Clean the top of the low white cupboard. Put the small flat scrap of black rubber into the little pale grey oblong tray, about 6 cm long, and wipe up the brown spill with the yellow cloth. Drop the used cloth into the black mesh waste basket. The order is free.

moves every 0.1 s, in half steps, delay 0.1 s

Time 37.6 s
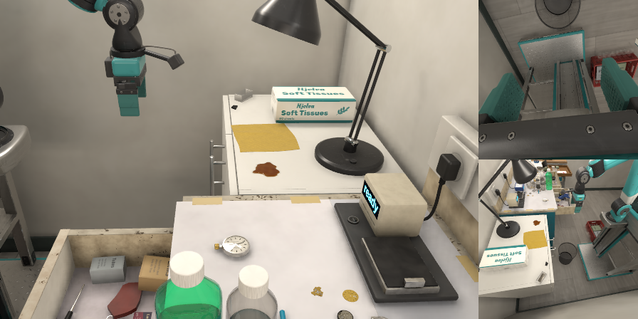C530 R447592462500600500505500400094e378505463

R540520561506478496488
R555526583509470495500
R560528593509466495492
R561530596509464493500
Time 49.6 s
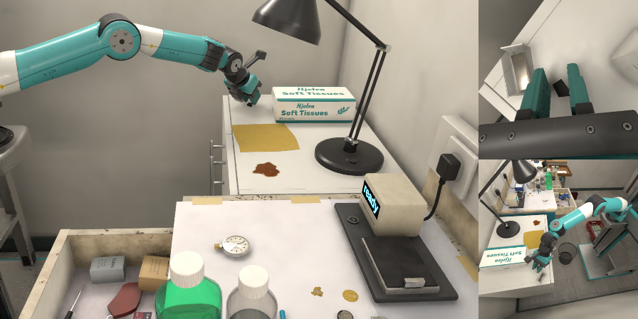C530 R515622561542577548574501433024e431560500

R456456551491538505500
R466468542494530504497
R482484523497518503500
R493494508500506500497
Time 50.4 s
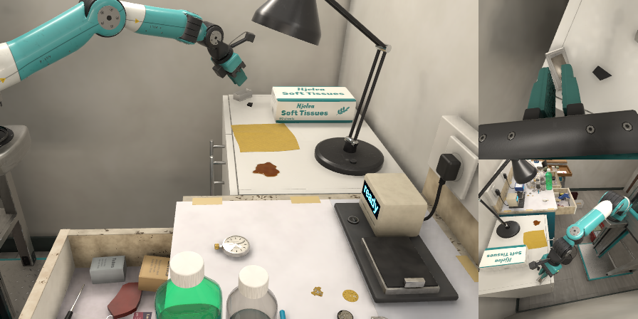C530 R508615570549580534557500418012e422554509

R503498475500484500512
R507496449500466500531
R512500421503452499500
R510506411506446496507
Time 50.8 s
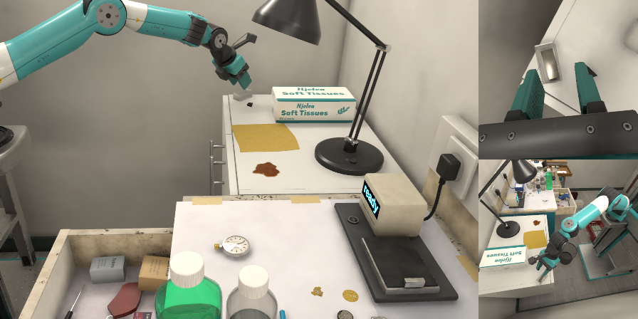C530 R509615561541580544574500433043e426550500

R511506414506452496500
R506506436506464496500
R503504465503480497500
hold
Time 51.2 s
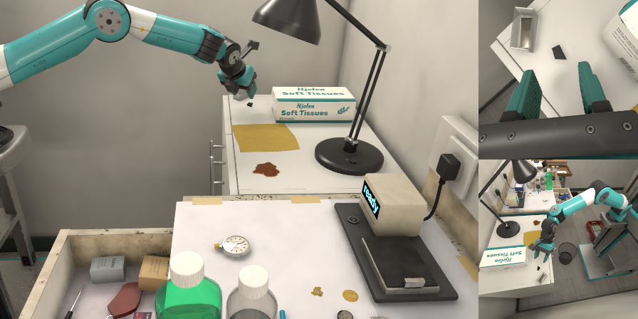C530 R511616547530577557589499455046e432551487

hold
hold
hold
R506520511500500500497
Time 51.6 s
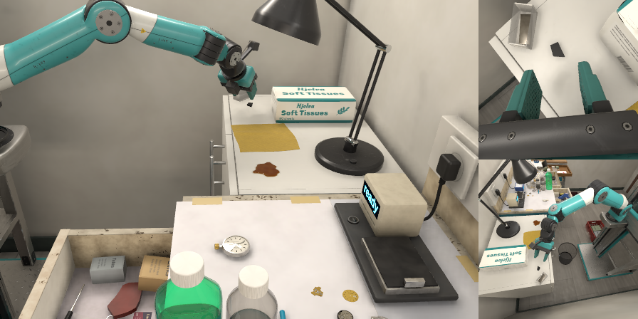C530 R511616546529577557589499455046e432551487

R514538523500500500496
R521538539500500500497
R526524547
R523522546500500500497
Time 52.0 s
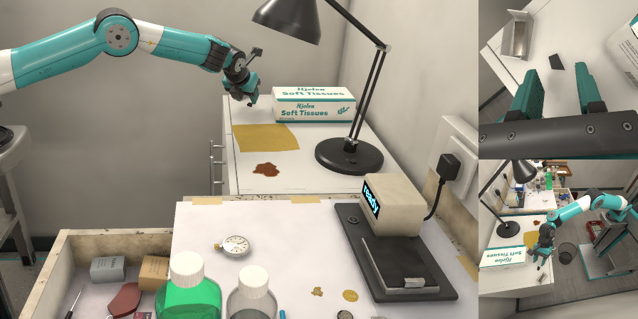C530 R515623554529577557589499455040e436564492

R517522533
R511520522502500501497
R504516510
R502508505501500498500
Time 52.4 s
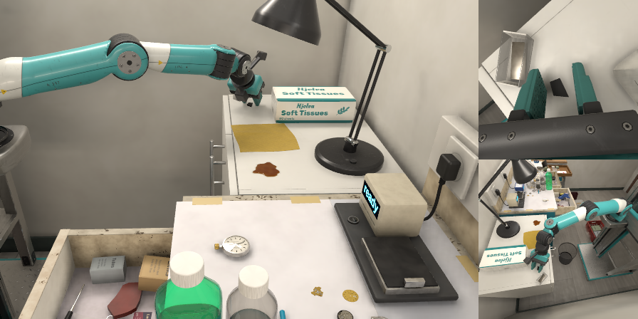C530 R518627559529577557589500455034e438576494

R501504503
hold
hold
R500502500
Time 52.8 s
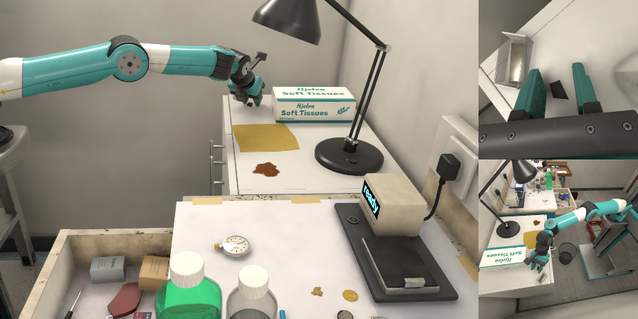C530 R518627559529577557589500455034e438576495

R500500500500500500497
hold
R502500501500500500497
hold
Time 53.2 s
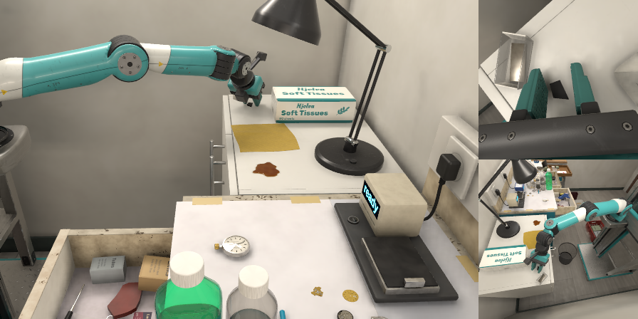C530 R518627559529577557589500455028e438576495

R500500500500500500497
hold
R500500500500500500497
hold
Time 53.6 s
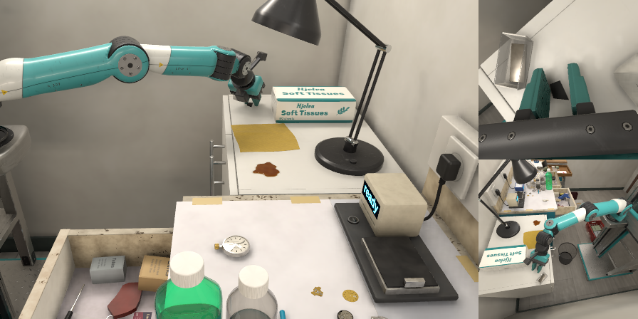C530 R518627559529577557589500455022e438576495

R500500500500500500497
hold
R500500500500500500497
hold
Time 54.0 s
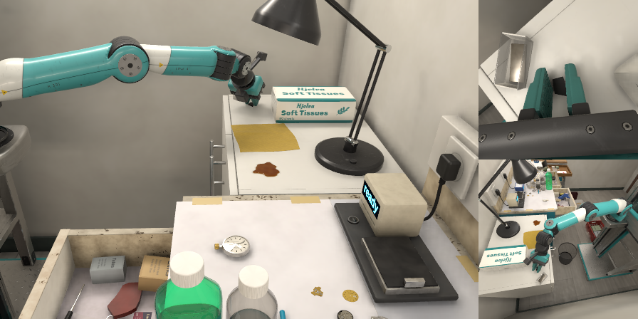C530 R518627559529577557589500455017e438576495

R500500500500500500497
hold
hold
hold
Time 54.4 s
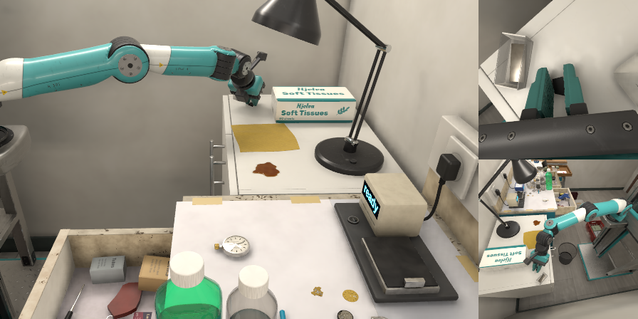C530 R518627559529577557589500455016e438576495

R495478496
R489456496500502500500
R475440514500506500500
R462444536500508500500
